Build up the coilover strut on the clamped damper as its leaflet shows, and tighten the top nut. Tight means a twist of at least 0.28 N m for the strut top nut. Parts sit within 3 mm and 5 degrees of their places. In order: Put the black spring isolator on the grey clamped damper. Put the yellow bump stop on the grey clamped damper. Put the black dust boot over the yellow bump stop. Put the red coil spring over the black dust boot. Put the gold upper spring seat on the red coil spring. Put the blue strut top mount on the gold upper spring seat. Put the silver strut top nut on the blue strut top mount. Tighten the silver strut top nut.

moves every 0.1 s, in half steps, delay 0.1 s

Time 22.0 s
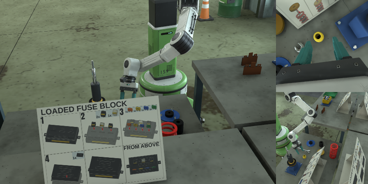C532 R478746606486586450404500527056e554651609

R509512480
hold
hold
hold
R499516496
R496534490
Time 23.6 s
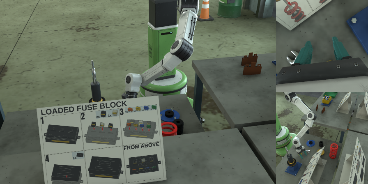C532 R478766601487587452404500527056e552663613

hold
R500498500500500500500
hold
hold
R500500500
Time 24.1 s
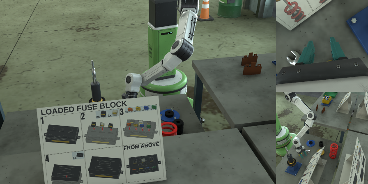C532 R478765601486587452404500527036e552663613

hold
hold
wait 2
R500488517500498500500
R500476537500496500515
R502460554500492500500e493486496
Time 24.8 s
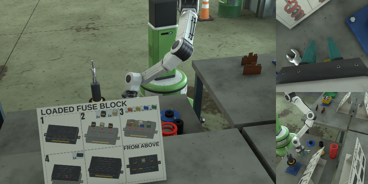C532 R478763604487587452403500526033e552662612

R507450567501490499523e492480494
R509444569501490499500e494480494
R514446562501490499500e500482494
R515456547e499486496
R511470531500496500500e500490497
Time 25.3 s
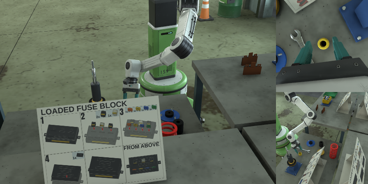C532 R481751619491588453402500518056e551658611

R506486517
R501496507501498499500
hold
hold
hold
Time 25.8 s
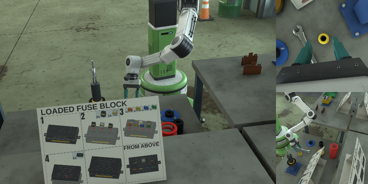C532 R482748622492588453401500517056e551657611

hold
hold
R500500500
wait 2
R499518493
R496536487
R494546486
R494548486
R496546490
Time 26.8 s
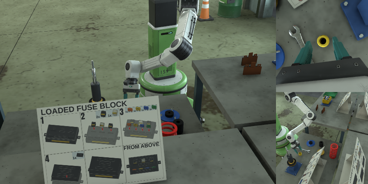C532 R481757620492588453401500517056e551663613

R497540494e493520510
R500536500e494516508
R500530500e496516507
R500518500
hold
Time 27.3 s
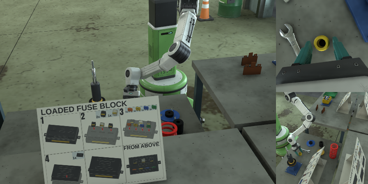C532 R480766619492588453401500517056e549667615

R500498500
R500498500500500500477
hold
hold
hold
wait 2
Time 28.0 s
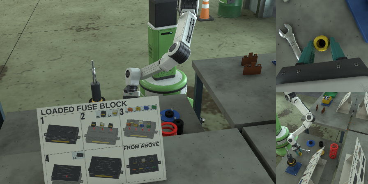C532 R480766619492588453401500517037e549667615

hold
hold
R500480500500500500495
R500458500
R499440501500504500500
R493430501500510500500e506448480
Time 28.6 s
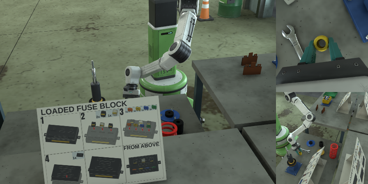C532 R480760619492588453401500517037e551663613

R487414501500514500500e503432477
R479400501500518500500e502424479
R473396501500520500500e504424482
R470396501500520500500e500422486
R469398500500518500500e496420490
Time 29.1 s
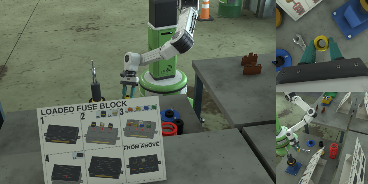C532 R476736619484588455405500532037e551644608

R466398500500518500500
R463398500500520500500
R462398498501520499500e500424500
R460400497500520500500e494420506
R460400497500520500500
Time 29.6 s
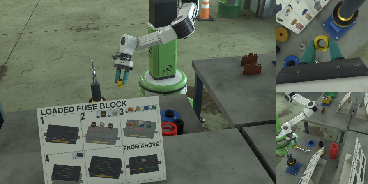C532 R467711619477588458412500547037e551627607

R459400495500520500500
R459400493500520500500
R456402493500520500500
R453402490500518500500e497438517
R449406486500518500500e490448518
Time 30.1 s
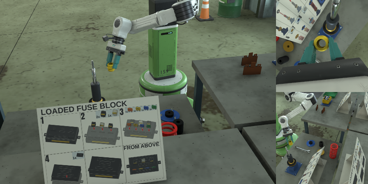C532 R455682617469588463423500564037e550606611

R444412480500520500500e486486508
R435432471500520500500e476508504
R431456467500516500500e463510508
R441480471499512501500
R458496480499510501500
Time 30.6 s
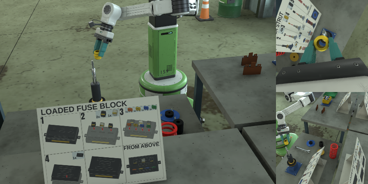C532 R439665610464588469435500576037e543605613

R479504490
hold
R500500500
hold
R500502500
R500514500
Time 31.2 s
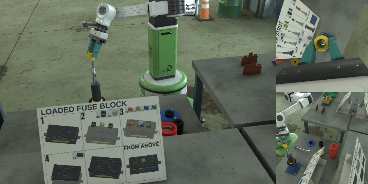C532 R435665608462588470437500578037e542606613

R500532500
R500548500
R501558501
R501560501
R500562500
